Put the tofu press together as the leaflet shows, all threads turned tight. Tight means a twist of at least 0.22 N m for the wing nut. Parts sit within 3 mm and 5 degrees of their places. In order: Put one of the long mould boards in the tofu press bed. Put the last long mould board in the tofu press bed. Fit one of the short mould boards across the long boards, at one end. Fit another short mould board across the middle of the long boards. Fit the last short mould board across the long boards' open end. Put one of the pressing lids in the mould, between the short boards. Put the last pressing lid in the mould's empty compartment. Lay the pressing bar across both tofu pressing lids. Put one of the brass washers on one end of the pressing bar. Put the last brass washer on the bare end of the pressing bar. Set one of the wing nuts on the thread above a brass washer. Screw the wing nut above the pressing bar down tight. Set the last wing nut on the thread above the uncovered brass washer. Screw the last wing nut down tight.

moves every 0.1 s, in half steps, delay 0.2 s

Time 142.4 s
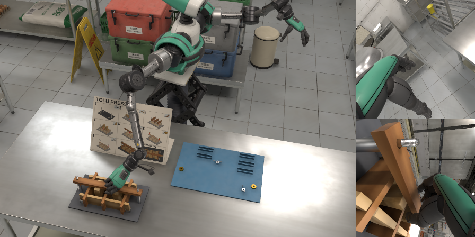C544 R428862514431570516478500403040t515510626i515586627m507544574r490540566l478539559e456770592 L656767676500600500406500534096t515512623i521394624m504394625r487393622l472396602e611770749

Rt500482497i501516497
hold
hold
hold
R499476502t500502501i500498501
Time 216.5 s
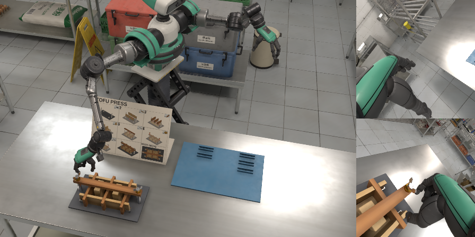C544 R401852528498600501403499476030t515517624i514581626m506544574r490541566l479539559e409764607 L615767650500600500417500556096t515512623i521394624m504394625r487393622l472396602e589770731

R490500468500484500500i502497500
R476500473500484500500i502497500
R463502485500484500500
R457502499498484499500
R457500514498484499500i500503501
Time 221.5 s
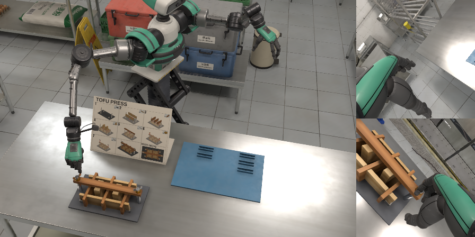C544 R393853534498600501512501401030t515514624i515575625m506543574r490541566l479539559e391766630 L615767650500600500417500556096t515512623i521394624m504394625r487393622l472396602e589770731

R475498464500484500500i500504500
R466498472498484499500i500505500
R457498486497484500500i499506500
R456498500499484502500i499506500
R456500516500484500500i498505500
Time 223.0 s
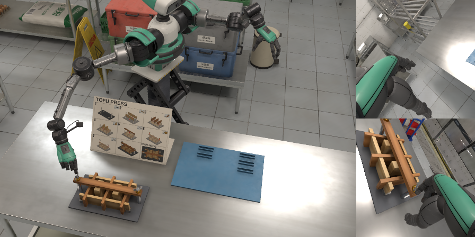C544 R384854535498600501547502412030t515514624i514576625m506543574r490541566l479539559e391781632 L615767650500600500417500556096t515512623i521394624m504394625r487393622l472396602e589770731

Ri501502501
Ri500503501
Ri500505500
R501498498t500503500i500502500
R500492497i500502500
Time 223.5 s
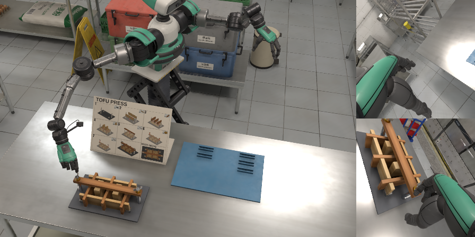C544 R384854536498600501548502412029t515515624i515575626m506543574r490541566l479539559e391781632 L615767650500600500417500556096t515512623i521394624m504394625r487393622l472396602e589770731

R500484497i500499500
R501482493499498502500t500502500i500498500
R502486488499494502500t501509499i501491499m500500499r500500499l500500499
R506492479500492500500t501520496i502481496m500500497r500500497l500500497
R510498472500490500500t499500500i499500500m500500501r500500501l500500501
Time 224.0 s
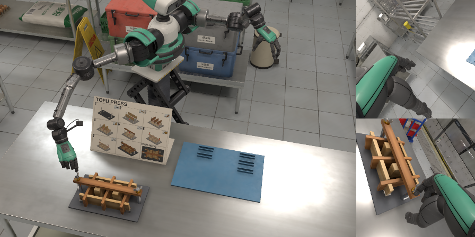C544 R385851534498600501549502413025t515518624i516573625m506543574r490541566l479539559e391781631 L615767650500600500417500556096t515512623i521394624m504394625r487393622l472396602e589770731

R512500466500488500500t499499501i498504501
R513500464500486500500t500501500i500499500m500500501r500500501l500500501
R515500466500486500500t500499501i500501501m500500501r499500500l500500501
R514500467500486500500t500501500i500500501
R509506476t501509498i501493498m500500499r500500499l500500499
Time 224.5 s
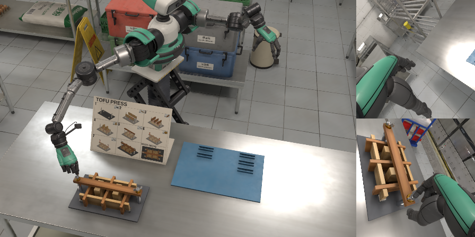C544 R387851527498600501558502418011t515528624i516565624m506543574r490540566l479539559e398783619 L615767650500600500417500556096t515512623i521394624m504394625r487393622l472396602e589770731

R506514487499496502500t500501500i499498500m500501500r500500501l501500500
R501522496499498502500t500504499i500495499r501500500l501500500
R500524500500502500500t501513497i502487496m500500498r500500498l500500498
R500518500500524500500t500499500i500499500m499500500r500499500l500499500
R500510500502550501500t499494502i498507502m500500501r500500501l500500501
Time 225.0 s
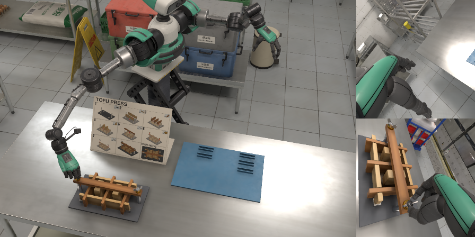C544 R389854522498600500562502422006t515532623i516561624m506544574r490540566l479539559e404786613 L615767650500600500417500556096t515512623i521394624m504394625r487393622l472396602e589770731

R499510502502568501500t500492503i498510503
R500508500501576498500i499507501
R501504498500576500500t501496501i500502500e488418508
R500502500500570500500t501500500
R502502501500566500500
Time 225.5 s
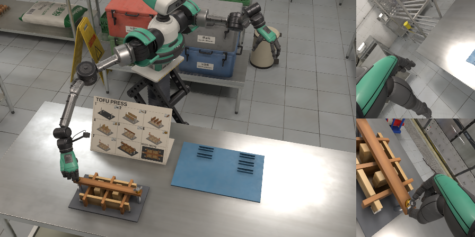C544 R389856522498600502511502401013t514526625i515566625m506544575r490540566l479539560e396774621 L615767650500600500417500556096t515512623i521394624m504394625r487393622l472396602e589770731

R500504503501564498500t502502499i499500500
R500506503501562498500
R499506502502564501500t503502499i499499500
R499504502502568501500t504502500
R497502500502572501500t503503500i500496499
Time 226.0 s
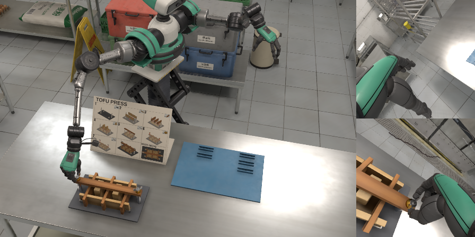C544 R389855522500600502464502407012t513528624i515566626m506544575r490540566l479539560e404759613 L615767650500600500417500556096t515512623i521394624m504394625r487393622l472396602e589770731

R497500500500580500500t503508499i501491498m500500498r500500498l500500498
R497500500502582501500t504513497i502486496m500500497r500500497
R499500502502572501500t505511497i502487496m500500497l501500497
R499500502502556501500t506510498i501490497m500500497r500500497
R499500502500542500500t506508499i500491498m500500497r500500497l501501497
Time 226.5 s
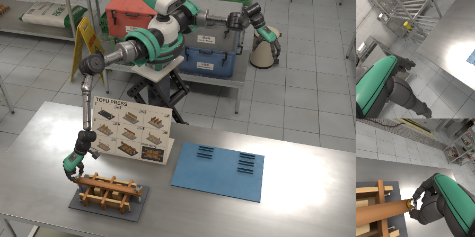C544 R389856522501600502415502447010t510530624i516565625m507544572r490540564l479539558e410762607 L615767650500600500417500556096t515512623i521394624m504394625r487393622l472396602e589770731

R500500503500534500500t507509498i500490497m500500497r500500497
R500500503500526500500t508510498m500500497r500500497l500500498
R500500503503520500500t508509499i500491498m500500497r500500497l500500498
Rt508507499i499492498m500500497l500500498
Rm500500497r499501498l500501498
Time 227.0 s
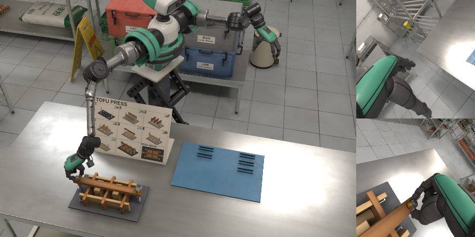C544 R389856522501600501403501475009t507530623i517564625m507544567r491540560l479540554e413767603 L615767650500600500417500556096t515512623i521394624m504394625r487393622l472396602e589770731

R500500503500502500500t508506499i499493498
Rt508505500i499494499m500501499r499502499
Rt508504500i499495499m500500501r500501501l500500501
R500500503500500500500m500500502
R500500503500486500500t508503500i499497499m500499504r500500502l500500502
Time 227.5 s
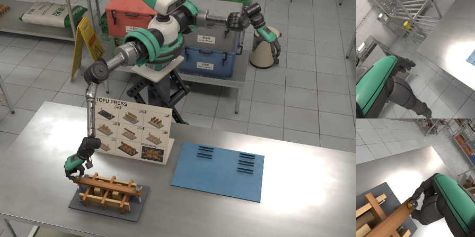C544 R389856522501600501403501477010t507529623i517565626m507545564r490542557l479541552e414767603 L615767650500600500417500556096t515512623i521394624m504394625r487393622l472396602e589770731

R500498503500472500500t508499501i499501500m500500506r500500504l501499504
R500496503501466498500t508497501i499503500m500500506r500499503l500499503
R500490503500468500500t507496501i499503500r500497504l501498503
R499472502500480500500t506495501i499504500r500498504l501499503
R498452499t504496500i498503499m500500502r500500502
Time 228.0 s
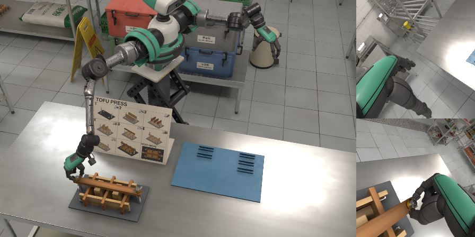C544 R389855523501600502410502457014t513527624i516567626m507544572r490540562l478539557e411763606 L615767650500600500417500556096t515512623i521394624m504394625r487393622l472396602e589770731

R500434500t503495500i499504499r500501501
R502424501500500500500t502497500r500501501l500500501
R502422510t499496500i500504500
R506428518t498497500r500500501
R511442527t498496500i500504501
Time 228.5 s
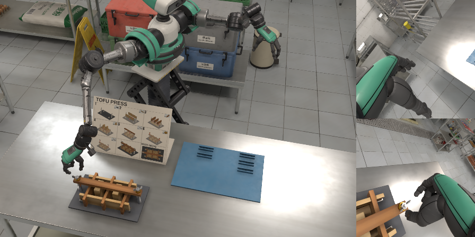C544 R389837524500600502411501454024t516520625i515574625m507544574r490540566l479539559e407755611 L615767650500600500417500556096t515512623i521394624m504394625r487393622l472396602e589770731

R518456535
R523468544t499496500i500504500e481468539
R525472551t500498500i501502500
R526476557t500495500i500505500
R528478558t500498500i500502500
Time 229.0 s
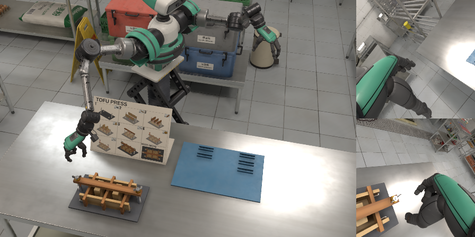C544 R395828534501600502411501454031t515515625i515579626m507544574r490540566l479539559e403745621 L615767650500600500417500556096t515512623i521394624m504394625r487393622l472396602e589770731

R529480559t500494500i500506500
R527480555t500497500i500502500
R524482547500500500500t500495500i500505500
R517486537
R509492520
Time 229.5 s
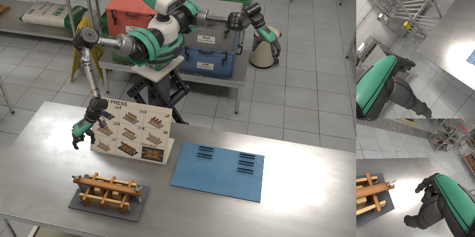C544 R402823548501600501411501454041t515508625i515585626m507544574r490540566l479539559e401737631 L615767650500600500417500556096t515512623i521394624m504394625r487393622l472396602e589770731

hold
hold
hold
hold
hold
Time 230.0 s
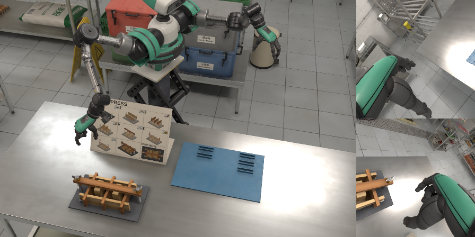C544 R402822549501600502411502454043t515507625i515587626m507544574r490540566l479539559e400736633 L615767650500600500417500556096t515512623i521394624m504394625r487393622l472396602e589770731

hold
hold
hold
hold
hold
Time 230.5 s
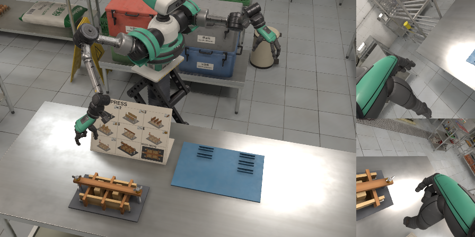C544 R402822549501600502411502454043t515507625i515587626m507544574r490540566l479539559e400736633 L615767650500600500417500556096t515512623i521394624m504394625r487393622l472396602e589770731

hold
hold
hold
hold
hold
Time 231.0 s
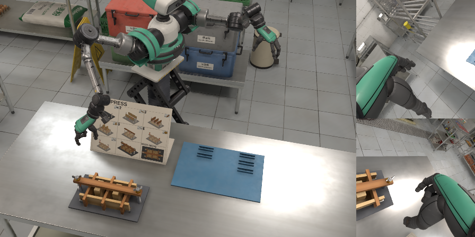C544 R402822549501600502411502454043t515507625i515587626m507544574r490540566l479539559e400736633 L615767650500600500417500556096t515512623i521394624m504394625r487393622l472396602e589770731

done
